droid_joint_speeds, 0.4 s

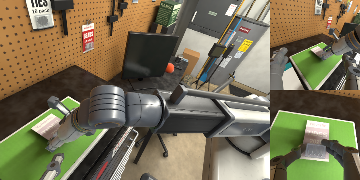R joints -42 100 146 -22 -72 121, 610 211 377, 59 4 -81, 19 -98 9, 43, tips 0 -30 145, 12 23 144, -12 36 147. L joints 46 101 64 71 -93 14, 550 350 488, 68 -66 -33, -68 -73 5, 126, tips 0 75 145, 12 -74 147, -12 -74 147. Torso joints 715. Camera 377 348 771, 24 -73 -64, -87 -46 20

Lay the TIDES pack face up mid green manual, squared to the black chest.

[-0.06, -0.07, 0.010, -0.09, 0.01, 0.20, 0.78, 0.000, 0.000, 0.000, 0.000, 0.000, 0.000, 0.000, 0.000, 0.000, 0.00, 0.00, 0.000, 0.00, 0.00, 0.00, 0.00, 0.000, 0.000, 0.000, 0.000, 0.000, 0.000, 0.000, 0.000, 0.000, 0.000]
